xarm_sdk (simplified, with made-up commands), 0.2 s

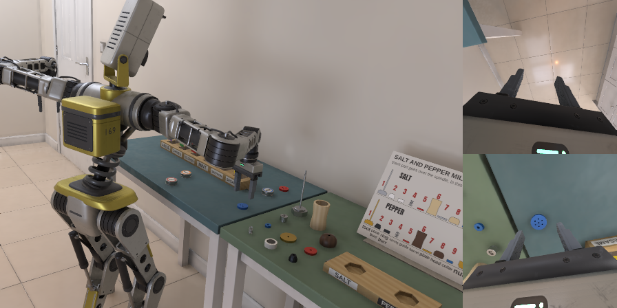R 226 -442 62, 0 0 -100, 33 94 0, 66. L 215 594 163, 0 0 -100, -74 67 0, 63. Base. Camera -984 -1035 644, 83 45 -32, 50 -86 10
right.set_servo_cartesian([225.6, -442.1, 61.6, 179.8, 0.0, 160.5])
right.set_gripper_position(507)
left.set_servo_cartesian([215.1, 593.5, 162.8, 180.0, 0.1, -132.4])
left.set_gripper_position(490)
base.move(0.0, 0.0, 0.0)

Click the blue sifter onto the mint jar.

right.set_servo_cartesian([223.9, -443.3, 55.7, 179.8, 0.0, 160.4])
left.set_servo_cartesian([215.0, 593.5, 163.0, 180.0, 0.2, -132.4])
